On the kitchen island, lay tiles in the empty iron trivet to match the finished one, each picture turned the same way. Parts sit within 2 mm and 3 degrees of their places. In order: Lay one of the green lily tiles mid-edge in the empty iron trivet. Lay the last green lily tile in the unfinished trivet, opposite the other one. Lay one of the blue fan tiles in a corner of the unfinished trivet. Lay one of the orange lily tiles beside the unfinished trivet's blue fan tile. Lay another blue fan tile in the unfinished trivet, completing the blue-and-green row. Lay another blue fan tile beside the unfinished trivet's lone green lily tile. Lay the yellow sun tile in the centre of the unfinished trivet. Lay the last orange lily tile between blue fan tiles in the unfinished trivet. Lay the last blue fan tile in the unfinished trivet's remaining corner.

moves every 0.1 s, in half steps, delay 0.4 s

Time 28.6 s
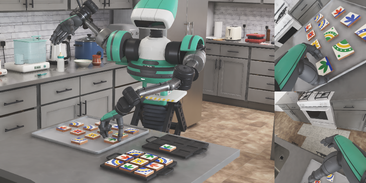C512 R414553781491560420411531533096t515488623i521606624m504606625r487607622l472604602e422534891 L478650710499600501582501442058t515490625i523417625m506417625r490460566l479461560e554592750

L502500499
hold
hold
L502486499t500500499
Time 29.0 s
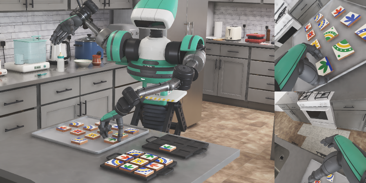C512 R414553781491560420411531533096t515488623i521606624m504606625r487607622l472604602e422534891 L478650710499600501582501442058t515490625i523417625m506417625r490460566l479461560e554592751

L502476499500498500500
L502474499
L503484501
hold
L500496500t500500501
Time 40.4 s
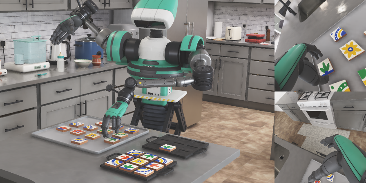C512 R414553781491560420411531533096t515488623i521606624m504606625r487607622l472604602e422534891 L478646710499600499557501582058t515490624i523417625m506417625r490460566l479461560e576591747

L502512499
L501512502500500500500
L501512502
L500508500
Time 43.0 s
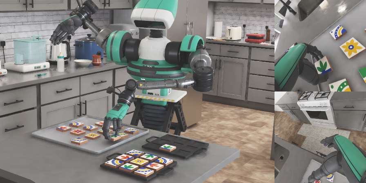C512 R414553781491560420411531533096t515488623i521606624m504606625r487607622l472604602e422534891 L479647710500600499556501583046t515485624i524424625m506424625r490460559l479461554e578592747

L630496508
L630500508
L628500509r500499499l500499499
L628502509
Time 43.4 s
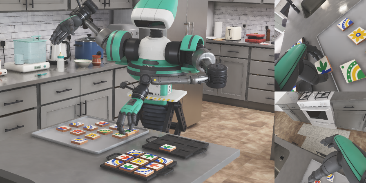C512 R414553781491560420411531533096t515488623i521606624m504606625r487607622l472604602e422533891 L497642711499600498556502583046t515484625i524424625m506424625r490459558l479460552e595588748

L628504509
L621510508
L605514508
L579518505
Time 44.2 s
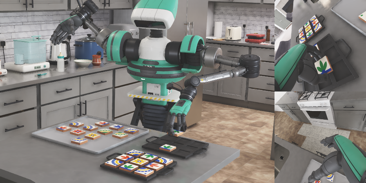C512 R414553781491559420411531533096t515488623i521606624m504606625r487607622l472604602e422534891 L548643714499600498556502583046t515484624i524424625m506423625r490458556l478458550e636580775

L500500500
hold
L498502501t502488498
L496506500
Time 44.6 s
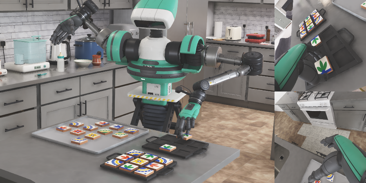C512 R414553781491560420411531533096t515488623i521606624m504606625r487607622l472604602e422534891 L555647715500600499557501582046t515484624i524424625m506423625r490458556l478458550e639578780

L495508498497500499500
L496510497
L500510500
L500510500
L500508500
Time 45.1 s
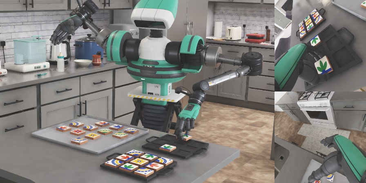C512 R414553781491560420411531533096t515488623i521606624m504606625r487607622l472604602e422534891 L555647715500600499557501582046t516484624i524424625m506423625r490458556l478458550e639578779

L500504500
hold
hold
L500500500t500493499i499503500m500503499
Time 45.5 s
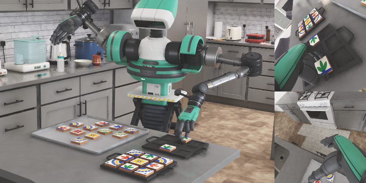C512 R414553781491560420411531533096t515488623i521606624m504606625r487607622l472604602e422534891 L555650714500600498557502582046t516484624i524424625m506423625r490458556l478458550e638579779

Lt500499500i500501500m500501500
Lt500501500i500499500m500499500
L500496500t500502500i500499500m500498500
L500488500t500502500i500498500m500498500
L498480501t500502500i500497500m500497500
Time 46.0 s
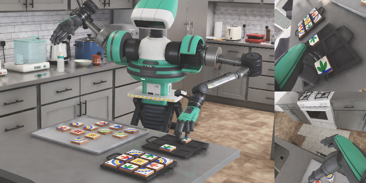C512 R414553781491560420411531533096t515488623i521606624m504606625r487607622l472604602e422534891 L555650714500600498557502582046t516484624i524423625m506423625r490458556l478458550e638579779

L488472499t500504500i500495500m500495500r500502502l500501501
L472466498t499503500r500502506l501502505
L445466497500498500500l500502504
L416470493l501501506e458512443
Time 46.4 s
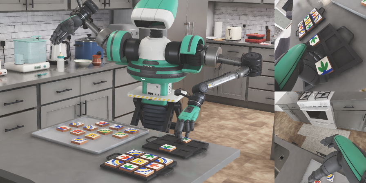C512 R414553781491560420411531533096t515488623i521606624m504606625r487607622l472604602e422534891 L555649714500600498556502583050t516487624i524421625m506421625r490458556l478458550e638579779

L390478491500498500500r500500502
L373484488500498500500r500500502l501501504
L364492488500498500500r500500502l500500502
L362496489500498500500r500500502
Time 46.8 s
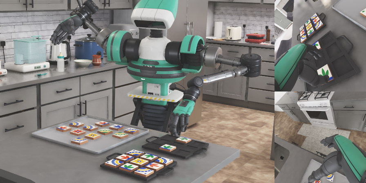C512 R414553781491559420411531533096t515488623i521606624m504606625r487607622l472604602e422534891 L547642714500600498556502583058t515490624i524417625m506417625r490460561l478460555e636580776

L365498490500496500500r500500502l500500501e381516437
L365498490e375510449
L365498490498498501500r500500501e373510461
L363500491498498501500e370508474
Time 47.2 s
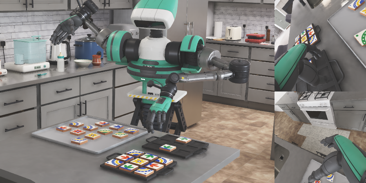C512 R414553781490560420411531534096t515488623i521606624m504606625r487607622l472604602e422534891 L521640711500600499555501584058t515490624i524417625m506417625r490460564l479461559e619584759

L365500490
L364498488498498501500
L364502488498496501500
L367506489
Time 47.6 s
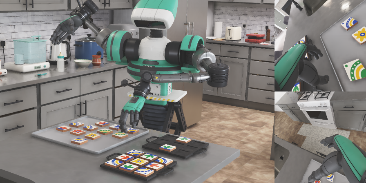C512 R414553781490560420411531534096t515488623i521606624m504606625r487607622l472604602e422533891 L493640709500600499553501585058t515490624i524417625m506417625r490460566l479461560e593587748

L381512491499498503500
L399518491
L430524491
L456524493496498502500
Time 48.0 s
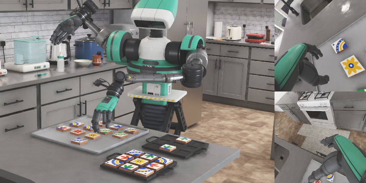C512 R414553781490560420411531534096t515488623i521606624m504606625r487607622l472604602e422533891 L464640707501600500551500586058t515490624i524417625m506417625r490460566l479461560e564588747

L482516496
L496508497
L503502496
hold
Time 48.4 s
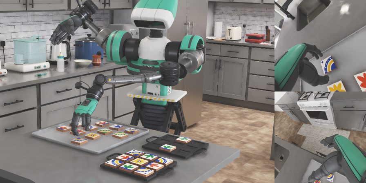C512 R414553781491560420411531534096t515488623i521606624m504606625r487607622l472604602e422533891 L446644706500600500551500586058t515490624i524417625m506417625r490460566l479461560e540589757

L499502498500502500500
L498514496500506500500
L498528496500510500500
L500530496
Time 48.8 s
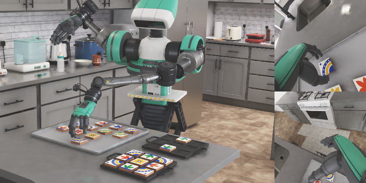C512 R414553781491560420411531533096t515488623i521606624m504606625r487607622l472604602e422533891 L444646706500600499550501587058t515490624i524417625m506417625r490460566l479461560e536589759

L501524497
L502514499
L501508502
hold
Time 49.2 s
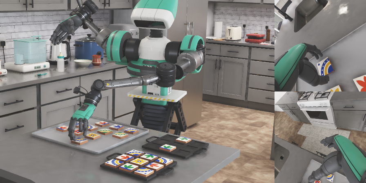C512 R414553781491560420411531533096t515488623i521606624m504606625r487607622l472604602e422533891 L444649705500600499554501584058t515490624i524417625m506417625r490460566l479461560e535591760

hold
L500500500
hold
Lt500497500i500503500m500503500
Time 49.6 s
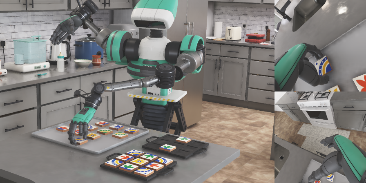C512 R414553781491560420411531533096t515488623i521606624m504606625r487607622l472604602e422534891 L444652705500600499554501584058t515490624i524417625m506417625r490460566l479461560e535592761

Lt500491500i500509500m500509500
Lt500488500i500512500m500512500
Lt500489500i500510500m500511500
Lt500497499i500500499m500500499l500500499
Lt501491498i499500499m500500498r500500498l500500498
L500498500t501487498i499502499m500502498r500500497l501500497
L500490500t501489499i499504500m500504499
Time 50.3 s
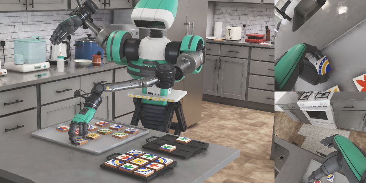C512 R414553781491560420411531533096t515488623i521606624m504606625r487607622l472604602e422533891 L444652705500600499554501584047t515485624i524423626m506423626r490460566l479461560e535592761

L502478499t500490499i499507499m500507499r500500497l501499497e506484490
L513470498i499508499r500500497
L528464493t500490499l501500498
L554466486t500489499r500500497l500500498
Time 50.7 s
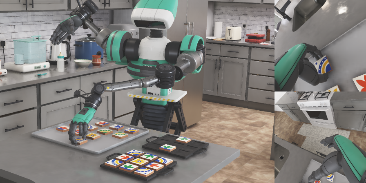C512 R414553781491560420411531533096t515488623i521606624m504606625r487607622l472604602e422534891 L444652705500600499554501584046t515483624i524422625m506422625r490460564l479461558e535592761

L581470479
L609478472502502499500i500505500m500505499r500499497l500500498
L625484468e626496461
L631492467t501488498l500499498e628496473
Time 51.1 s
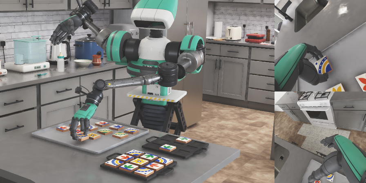C512 R414553781491560420411531533096t515488623i521606624m504606625r487607622l472604602e422534891 L446647704500600499554501584046t515484624i523423625m506423625r490460561l479460555e539590757

L631498467e625496486
L631500467502502499500r499499499e620498498
L633500466e613496506
L633500466e608494515
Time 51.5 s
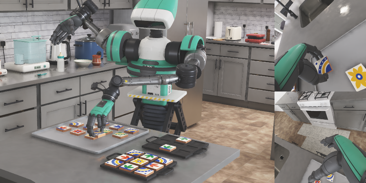C512 R414553781491560420411531533096t515488623i521606624m504606625r487607622l472604602e422534891 L466642699500600499555501584046t515484624i524423626m506423625r490459558l479460553e561589748

L631502467i499506499r500498499l500499499e603492522
L631500467503502501500e594492526
L630500465e588490532
L629502466e580488534
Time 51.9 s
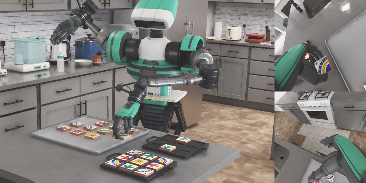C512 R414553781491559420411531533096t515488623i521606624m504606625r487607622l472604602e422534891 L493642692500600498555502583046t515484624i524423626m507423625r490458557l478459551e586588747

L627506467
L615510471
L596512474
L567518482
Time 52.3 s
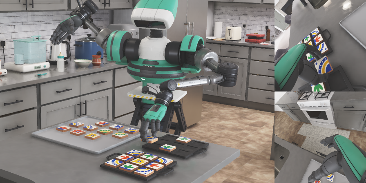C512 R414553781491559420411531533096t515488623i521606624m504606625r487607622l472604602e422534891 L521642685499600499556501583046t515484624i523423625m507423625r490457556l478458550e606587752

L542520490499502498500
L520512495
hold
hold
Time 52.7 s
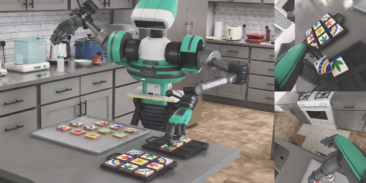C512 R414553781491560420411531533096t515488623i521606624m504606625r487607622l472604602e422534891 L544644679499600499556501583046t515484624i523423625m507423625r490457556l478458550e618585759

hold
hold
L498500501
L499504503
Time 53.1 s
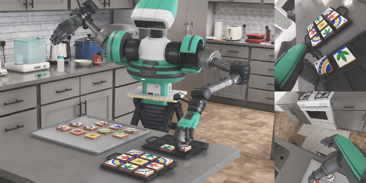C512 R414553781491560420411531533096t515488623i521606624m504606625r487607622l472604602e422534891 L550646678500600499557501582046t515484624i523423625m507423625r490457556l478458550e620586760

L497508504499500503500
L497510504
L498510501
L500512500
L500510500
L500508500
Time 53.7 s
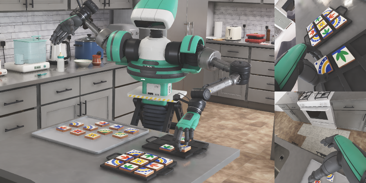C512 R414553781491560420411531533096t515488623i521606624m504606625r487607622l472604602e422534891 L550647678499600499557501582046t515484624i523423625m507423625r490457556l478458550e620586760

hold
hold
hold
L500500500t501492499i500504499m499504499
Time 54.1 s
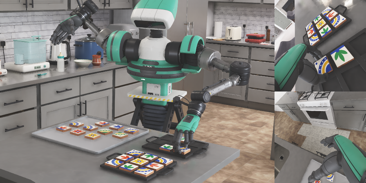C512 R414553781491560420411531533096t515488623i521606624m504606625r487607622l472604602e422534891 L550650678499600498557502582046t515484624i523423625m507423625r490457556l478458550e620587760

Lt500498500i500501500m500501500
Lt500501500i500499500m500499500
L500498500t500501500i500498500m500498500
L501490502t500502500i500498500m500498500
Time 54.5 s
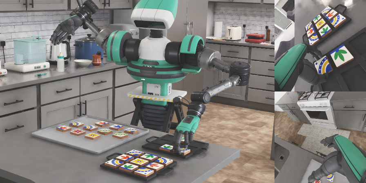C512 R414553781491560420411531533096t515488623i521606624m504606625r487607622l472604602e422534891 L550650678499600498557502582046t515484624i523423625m506423625r490457556l478458550e620587760

L498478501t500503500i500498500m500497500
L491468505t500505500i500495500m500495500r500501502l500501501
L478466514t500503500i500496500m500496500r500502505l501502505
L453468526r500501504l500501504
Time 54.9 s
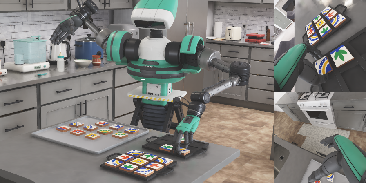C512 R414553781491560420411531533096t515488623i521606624m504606625r487607622l472604602e422534891 L550650678499600499557502582049t515486624i524421625m506421626r490457556l478458550e620587760

L430470538r500502506l501502504e481490485
L406476550500502500500r500501505l501501504
L395484558l501501504
L386494562502504499500r500500502
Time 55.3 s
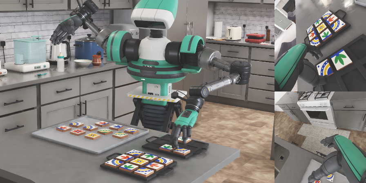C512 R414553781491560420411531533096t515488623i521606624m504606625r487607622l472604602e422534891 L547644680499600498557502582058t515489624i524417625m506417625r490458559l478460553e620586760

L386496562r500500502
L385498560500504500500l500500501e433508469
L388500561e427504470
L386498562
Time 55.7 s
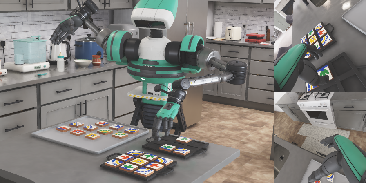C512 R414553781491560420411531534096t515488623i521606624m504606625r487607622l472604602e422533891 L527640690499600498558502582058t515490624i524417625m506417625r490459565l479461558e615585757

L388500561500502500500
L388500561500504500500
L388500561
L386498562500502500500e398504493
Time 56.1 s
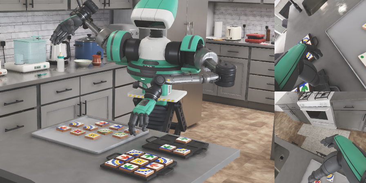C512 R414553781491560420411531534096t515488623i521606624m504606625r487607622l472604602e422533891 L503640703499600499559501581058t515490624i524417625m506417625r490459566l479461559e602587750

L387498560500502500500e393500501
L387498560e393500509
L388500561498504501500e390498518
L386500562
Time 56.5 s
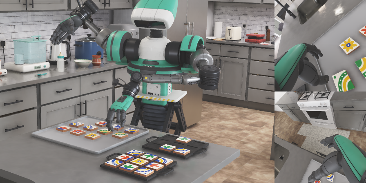C512 R414553781490560420411531534096t515488623i521606624m504606625r487607622l472604602e422533891 L480640715499600499561501579058t515490624i524417625m506417625r490459566l479461559e583590747

L388500561
L386502562500502500500
L389506560500504500500
L399510553
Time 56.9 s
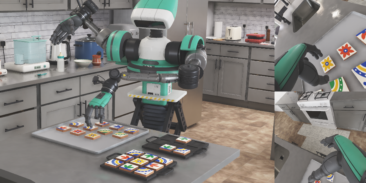C512 R414553781490560420411531534096t515488623i521606624m504606625r487607622l472604602e422533891 L456640728500600499562501578058t515490624i524417625m506417625r490459566l479461559e561590748

L415516545499502503500e418494564
L442522532
L464524518
L483518506
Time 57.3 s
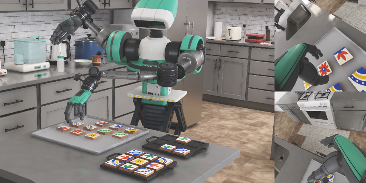C512 R414553781490560420411531534096t515488623i521606624m504606625r487607622l472604602e422533891 L433641741500600500564500577058t515490624i524417625m506417625r490459566l479461559e537590758

hold
hold
hold
hold
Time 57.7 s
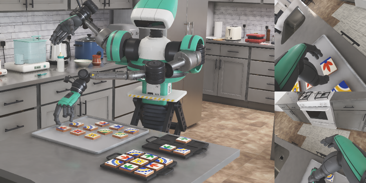C512 R414553781491560420411531534096t515488623i521606624m504606625r487607622l472604602e422533891 L422646747500600500564500577058t515490624i524417625m506417625r490459566l479461559e524590770

L497506504500496500500
L496514504500490500500
L496522504
L498526501
L500522500
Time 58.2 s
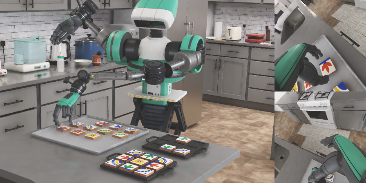C512 R414553781491560420411531533096t515488623i521606624m504606625r487607622l472604602e422533891 L421646747499600499564501577058t515490624i524417625m506417625r490459566l479461559e523590771

L500514500
hold
hold
hold
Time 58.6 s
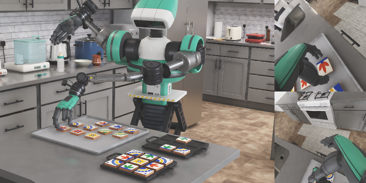C512 R414553781491560420411531533096t515488623i521606624m504606625r487607622l472604602e422533891 L421650747499600499561501579058t515490624i524417625m506417625r490459566l479461559e521592774

L500500500
L500502500
hold
hold
hold
